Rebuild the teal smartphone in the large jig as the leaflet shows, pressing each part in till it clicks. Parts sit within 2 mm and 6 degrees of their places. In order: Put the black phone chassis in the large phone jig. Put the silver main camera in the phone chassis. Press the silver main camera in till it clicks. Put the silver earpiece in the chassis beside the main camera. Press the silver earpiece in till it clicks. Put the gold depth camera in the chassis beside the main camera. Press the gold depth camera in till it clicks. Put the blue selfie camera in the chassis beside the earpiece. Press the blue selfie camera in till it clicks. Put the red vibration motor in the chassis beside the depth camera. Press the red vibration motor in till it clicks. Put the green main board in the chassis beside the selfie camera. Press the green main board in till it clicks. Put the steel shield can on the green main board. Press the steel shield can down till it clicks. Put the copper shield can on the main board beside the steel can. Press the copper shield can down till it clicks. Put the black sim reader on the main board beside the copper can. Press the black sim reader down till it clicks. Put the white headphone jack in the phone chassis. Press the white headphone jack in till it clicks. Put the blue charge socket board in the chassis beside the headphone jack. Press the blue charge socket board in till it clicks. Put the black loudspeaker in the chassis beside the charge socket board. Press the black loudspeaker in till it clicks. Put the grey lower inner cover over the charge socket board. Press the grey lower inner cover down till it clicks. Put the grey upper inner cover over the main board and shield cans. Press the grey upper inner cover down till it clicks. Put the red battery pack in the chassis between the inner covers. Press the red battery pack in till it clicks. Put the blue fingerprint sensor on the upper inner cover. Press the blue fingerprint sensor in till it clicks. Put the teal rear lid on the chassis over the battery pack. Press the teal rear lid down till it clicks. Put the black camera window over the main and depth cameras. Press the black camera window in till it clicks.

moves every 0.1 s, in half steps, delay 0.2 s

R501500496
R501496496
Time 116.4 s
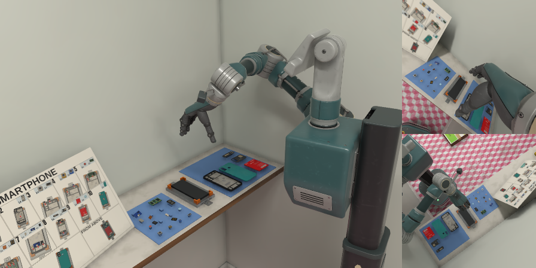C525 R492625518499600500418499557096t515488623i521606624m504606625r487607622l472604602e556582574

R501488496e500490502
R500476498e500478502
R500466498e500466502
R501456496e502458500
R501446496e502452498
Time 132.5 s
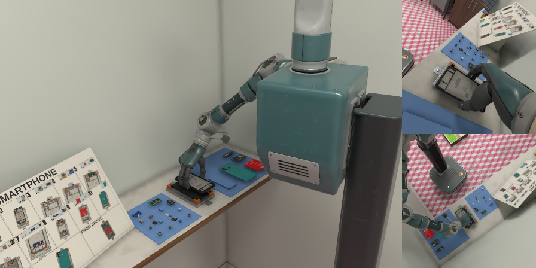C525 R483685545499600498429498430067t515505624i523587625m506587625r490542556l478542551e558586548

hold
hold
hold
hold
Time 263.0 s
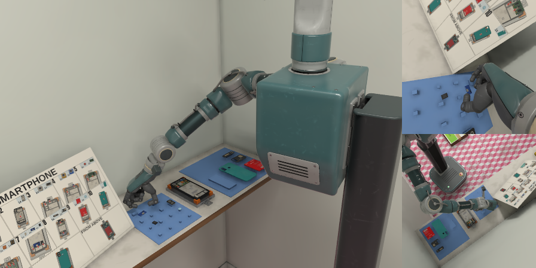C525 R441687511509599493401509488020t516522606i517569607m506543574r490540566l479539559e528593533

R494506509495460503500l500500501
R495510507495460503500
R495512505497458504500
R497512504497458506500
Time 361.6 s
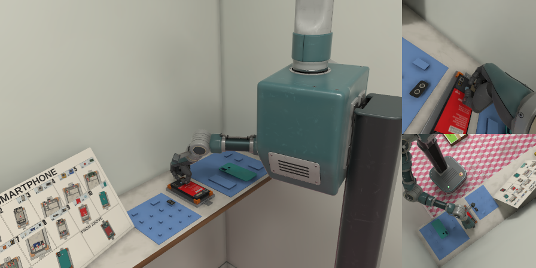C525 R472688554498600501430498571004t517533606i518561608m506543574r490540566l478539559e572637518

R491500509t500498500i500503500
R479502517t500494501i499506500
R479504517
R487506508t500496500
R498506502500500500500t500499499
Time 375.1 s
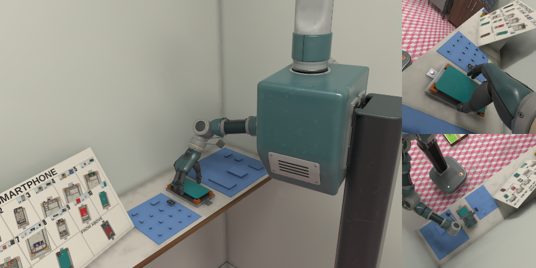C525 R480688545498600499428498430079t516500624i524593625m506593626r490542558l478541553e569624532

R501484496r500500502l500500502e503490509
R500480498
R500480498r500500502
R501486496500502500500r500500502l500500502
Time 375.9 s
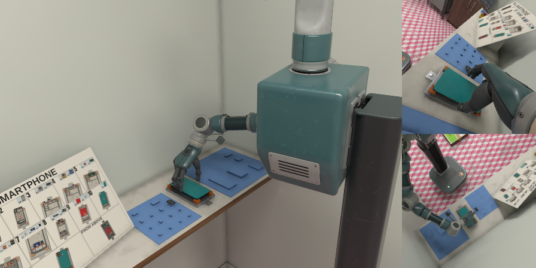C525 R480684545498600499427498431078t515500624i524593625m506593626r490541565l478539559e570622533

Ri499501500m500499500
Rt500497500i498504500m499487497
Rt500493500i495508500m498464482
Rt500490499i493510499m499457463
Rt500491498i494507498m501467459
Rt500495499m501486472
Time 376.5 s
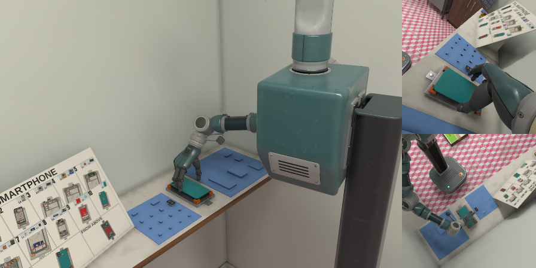C525 R480684545498600499427498431073t515495624i520600625m505566615r490540566l479539560e570622533

Rm501496488
Rt500499500i499501500m500499494
Rm500500495
hold
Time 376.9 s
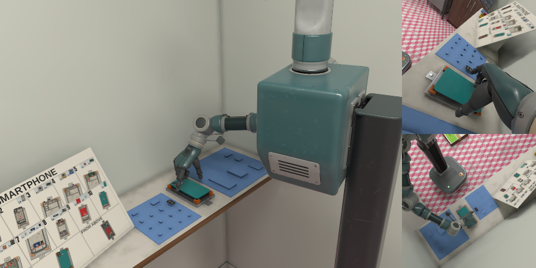C525 R480684545498600499427498431072t515488623i516605624m506544579r490540566l479539560e570622533

Rt500502501i500493502
R502498498t500508502i500488502
R504498501502502498500t500512501i500489501
R504498501502516498500t500513501i500489496
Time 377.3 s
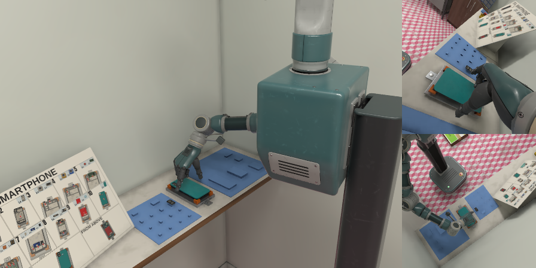C525 R480684545498600499427498431069t515489623i515602625m506544574r490540566l479539560e570622533

R502498498502536498500i500489490
R502500498502560500500i500488483
R500500498500576500500t500501497i501491486
R500500498500586500500t500505493i500497493
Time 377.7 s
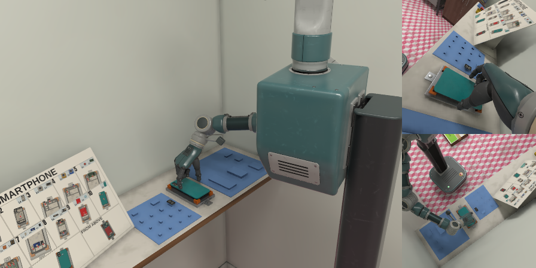C525 R481684545499600500417500444045t515503626i515584619m506544574r490540566l479539560e576623533

R501498496500588500500t500510485i500499498
R499498494500588500500t500511484
R499498496500588500500t501509496i501496499l500500499e517542458
R499500496502590500500t499496504i500499500l500499500
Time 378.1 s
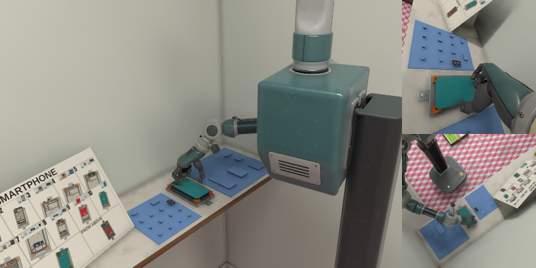C525 R481684545500600500400500498034t516512615i516578608m506544574r490540566l479539560e585625530

R501500496502588500500t500500497l500499500
R501500496502576500500t500504496i501496499m500500499r500501499l500500499
R500500498500560498500t500500496i500501500m501500500r500500501l500501500
R500506498500536498500t499499500i500501500r500500501
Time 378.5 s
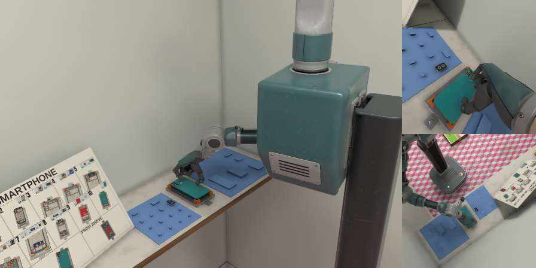C525 R481683545498600500416498555030t516515611i516576608m506544574r490540566l479538560e584636519

R500512498t500499498i499503501m500500501
R503516496
R501516496t501501498
R501516496
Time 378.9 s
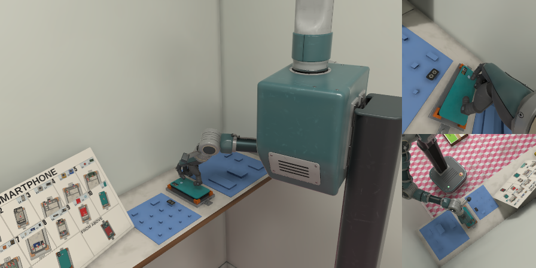C525 R481685545499600500430499572029t515516608i516577608m506544574r490540566l479539560e581639515

R501516496
R501512496
R501508496
R500506498
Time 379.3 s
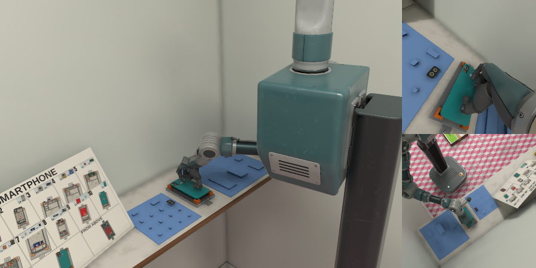C525 R481688545499600500430499571029t516517607i516577608m506544575r490540566l479539560e581640514

R500508498
R500512498
R501520496i500501500
R503526496
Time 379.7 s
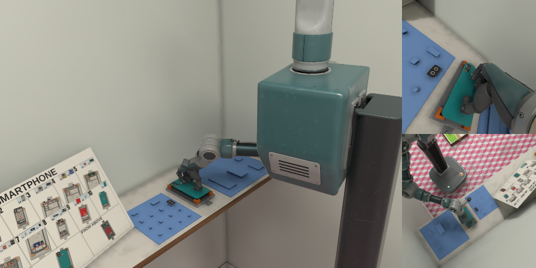C525 R481690545499600501430499571029t516516607i516577607m506544575r490540566l479539560e581640514

R503532496
R502532498
R502530498
R502512498t501498500i500500501
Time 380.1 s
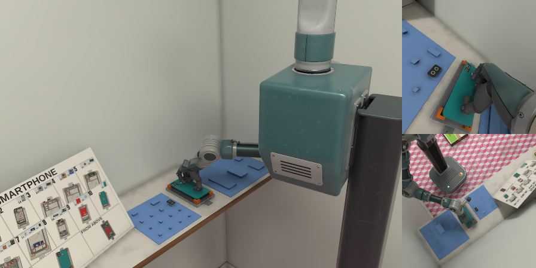C525 R481690545498600501430498571028t515518606i516578607m506544575r490540566l479539560e580640513

R502492498
R500486498
hold
hold
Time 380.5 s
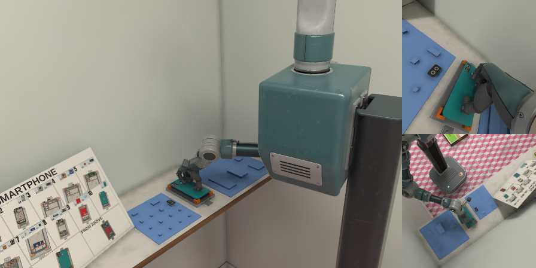C525 R481689545499600500430500571029t516517607i516578608m506544575r490540566l479539560e581640514

hold
hold
hold
hold
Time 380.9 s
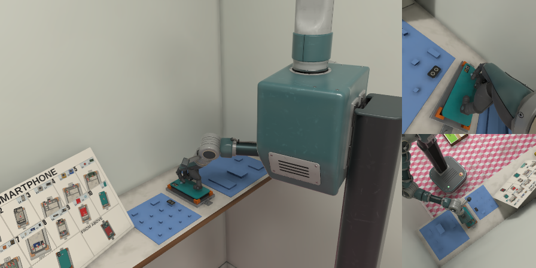C525 R481688545499600500430499571029t516516607i516578608m506544575r490540566l479539560e581640514

R500498500
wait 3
R500492498t500505500i500495500
R499486494t500504500i500496499m500500499r500500499l500500499
R483488479t500501500i500498500r499500500l500499500
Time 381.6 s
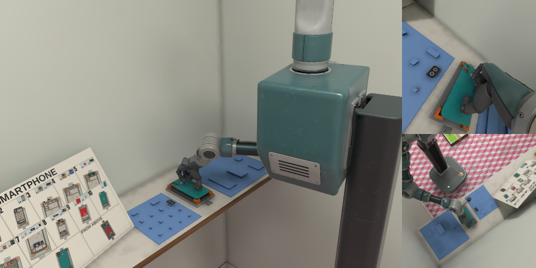C525 R481688545499600500430499571029t516516607i516578608m506544575r490540566l479539560e581640514

R466496462t500502499i500497499
R445502442t500508498i501492498m500500498r500501498l500500498
R436504431t500501500i500499500m500500501r500501500l501500500e439516474
R438510433t501505499i501495499m500500499r500500499l501500499
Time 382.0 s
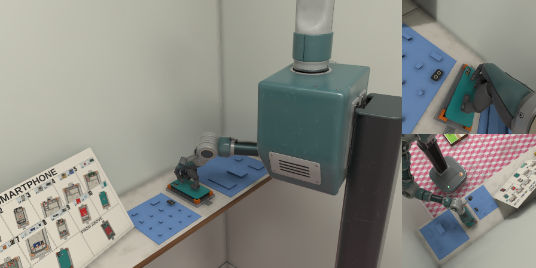C525 R476687541499600500430499571023t516520606i517573607m506544574r490540566l478539560e575642511

R452518448t500497501i499504501m500500501r500500501l500500501
R471524465
R487524482r500500501l500500501
R497516491
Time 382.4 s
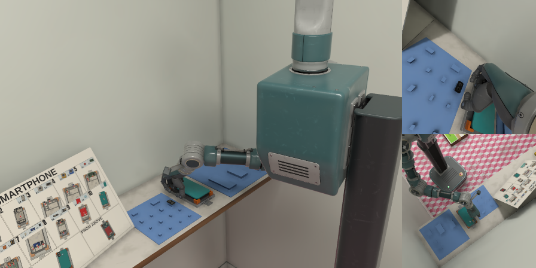C525 R465690530499600500430499571018t516524606i517570607m506544573r490540565l479539559e566645506

hold
hold
hold
hold
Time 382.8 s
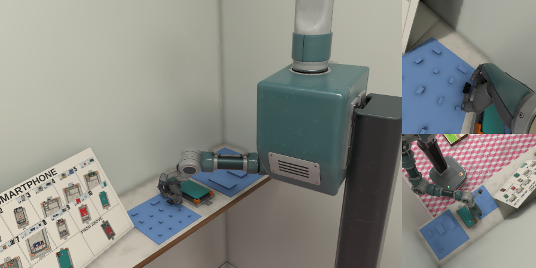C525 R464692528499600500430499571022t516521606i517573607m506544574r490540566l479539560e565645505

R500506498
R500512498
R500512498
R499508496
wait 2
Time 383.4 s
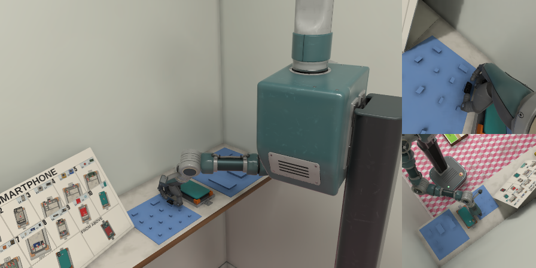C525 R464694528499600500430499571022t516521606i517573607m506544574r490540566l479539560e565645504

hold
Rt501503500i500498500
Rt501505500i500495500
hold
Ri501495500
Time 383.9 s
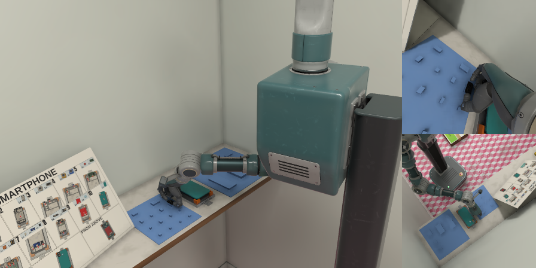C525 R464695528499600500430499571019t517524607i517571607m506544574r490540566l479539560e565645504

Rt500499500i500500501
Rt500499499i501498499m500500499r500500499l500500499
Rt500501499i501497499m500500497r500500497l501500497
Rt500503499i500495498
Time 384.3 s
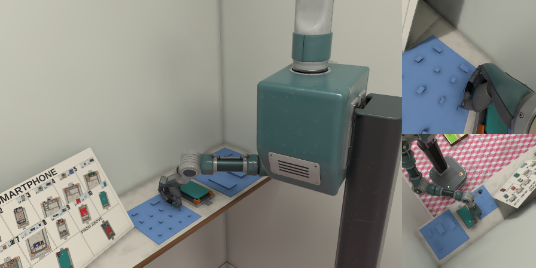C525 R464695528499600500430499571016t517525606i517569608m506544574r490540566l478539560e565645504

Ri500496499m500500497r500500497l501501497
Rm500500497r500500497l501500497
Rt500503499i501496499m500500497l500500498
Rm500500497r500500497l500500498
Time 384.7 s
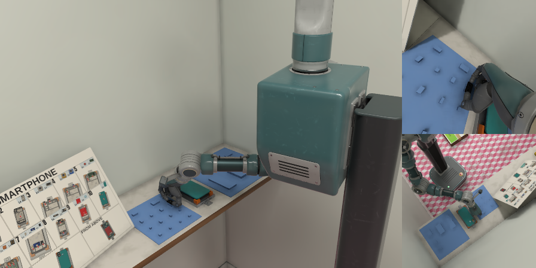C525 R464695528499600500430499571016t517525606i517567607m506544570r490540562l479539556e565645504

R500494498m500500497l500501498
R500488498
R501474506t500503499m500501498r500501498l500501499
R503460517
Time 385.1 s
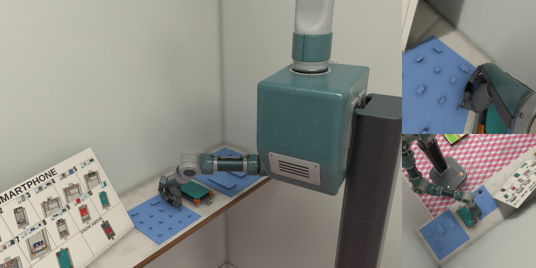C525 R464694528499600500430499571015t517525606i518568608m506544566r490540559l479540553e565645505

R505458541
R509470572m500500499r500501499l500501499
R510484589
R509496582
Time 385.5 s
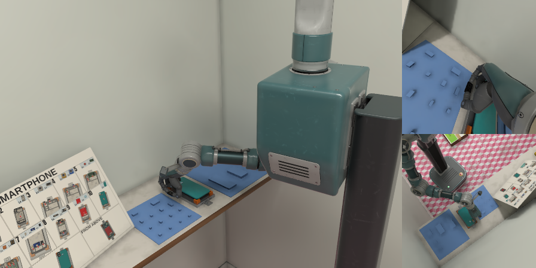C525 R465687536499600500430499571016t517525607i518567608m506545565r490541558l478541552e566643509

R506506562
R506512539
R503510519
hold
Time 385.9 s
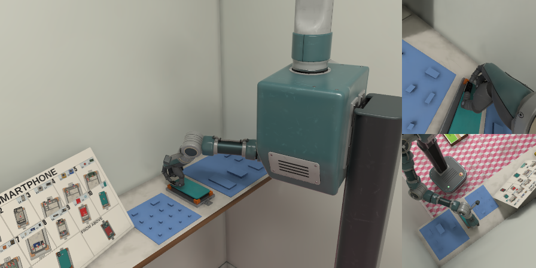C525 R466688550499600500430499571016t517525607i518567608m506545564r490542557l478541552e566640514

R500500500
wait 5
R501498494
hold
hold
